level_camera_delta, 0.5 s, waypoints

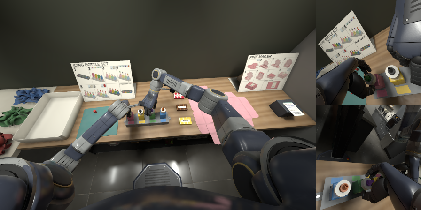R -39 591 366, 0 100 0, -53 0 -85, 41, tips 15 18 124, 24 75 125, 6 74 126, -10 40 66, -22 39 60. L -189 589 354, 1 100 0, 33 0 -94, 41, tips 14 -19 124, 24 -75 126, 6 -75 125, -10 -40 66, -22 -39 59. Base. Camera 710, 0 82 57, 100 0 0

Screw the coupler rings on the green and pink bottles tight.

R499498499500504500488t500506500i500494500m500493500r500500500l500500500 L500501499500503501489t501495500i500507500m500506500r500500500l500500500 B500500500
